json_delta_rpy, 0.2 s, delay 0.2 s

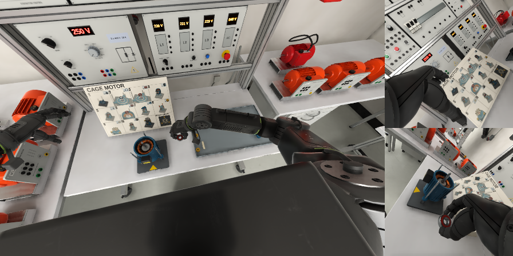R 390 -9 175, 0 -1 -100, 41 91 -1, 26, tips 12 19 104, 20 57 105, 5 58 105, -8 34 48, -18 34 44. L 430 382 337, 38 -18 -91, -82 38 -42, 81, tips 13 10 103, 18 -89 104, 3 -90 105, -11 -90 102, -24 -88 86. Base. Camera 118 -13 720, 49 -10 -86, -20 -98 0

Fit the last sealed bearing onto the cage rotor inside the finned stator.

{"right": {"position": {"x": 0.8, "y": 40.3, "z": 19.0}, "rotation": {"roll": 0.1, "pitch": 0.0, "yaw": 8.2}, "grip": 0.14}, "left": {"position": {"x": 0.0, "y": 0.3, "z": -0.1}}}
